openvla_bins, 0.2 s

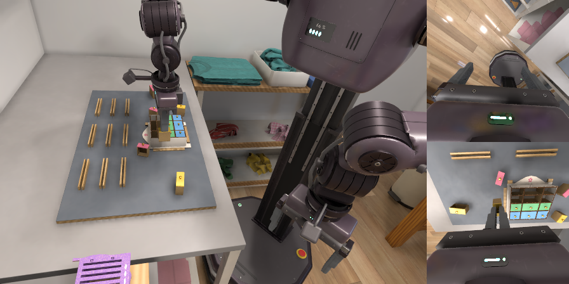R -140 -46 736, -14 77 62, -27 -63 73, 6. L 171 204 517, -14 77 62, -73 -50 47, 110. Base. Camera 564, 14 -78 -62

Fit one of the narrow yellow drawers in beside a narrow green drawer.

125 120 137 138 69 80 0 128 128 128 128 128 128 255 128 128 128
